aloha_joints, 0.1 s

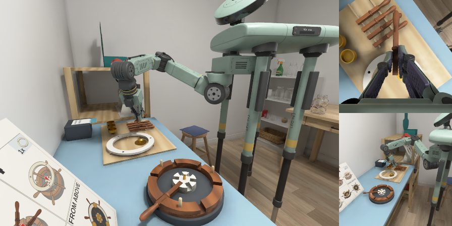R joints 39 116 -92 108 112 -109 -3, 633 31 920, -16 -45 -88, -94 34 0, 11. Torso joints 606. Base. Camera 577 770 1144, -13 -95 -28, -99 13 0
[0.675, 2.023, -1.606, 1.882, 1.963, -1.898, -0.059, 0.09, 0.606, 0.000, 0.000, 0.000]

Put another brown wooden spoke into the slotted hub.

[0.543, 2.023, -1.575, 1.945, 1.929, -1.889, -0.135, 0.05, 0.607, 0.000, 0.000, 0.000]
